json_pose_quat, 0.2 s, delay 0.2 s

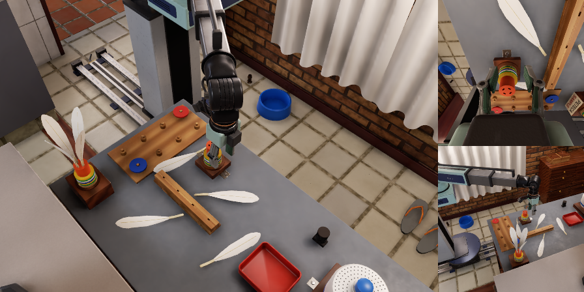R 649 -443 96, -2 0 -100, 1 -100 0, 49. Base. Camera 1089 -887 915, -45 44 -78, 70 72 1
{"arm": {"position": [0.649, -0.443, 0.096], "rotation": [0.002, 1.000, 0.007, -0.011], "gripper": 0.049}, "base": [0.000, 0.000, 0.000]}

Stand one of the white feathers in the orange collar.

{"arm": {"position": [0.691, -0.453, 0.076], "rotation": [0.005, 0.982, 0.188, -0.018], "gripper": 0.046}}
